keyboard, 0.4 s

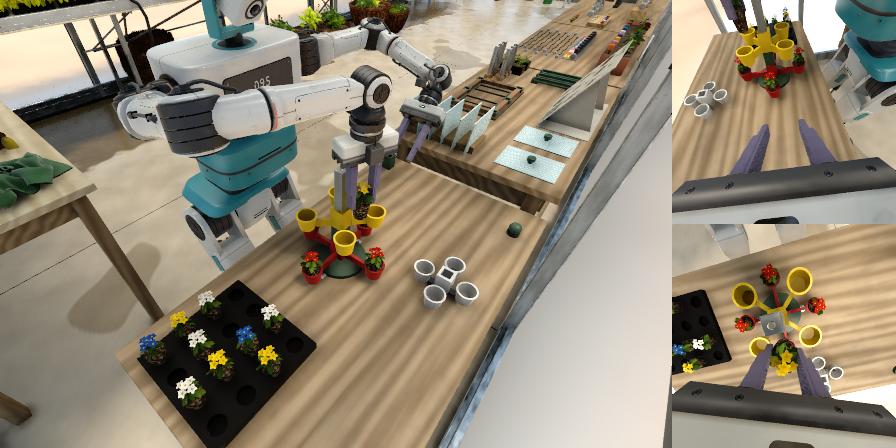R 59 497 598, -1 100 0, 89 0 46, 42. L 205 574 916, -45 71 -54, -77 0 64, 54. Base. Camera 749, 0 69 72, 100 0 0

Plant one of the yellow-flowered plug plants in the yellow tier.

R> d38 f1 w43 q7 x2
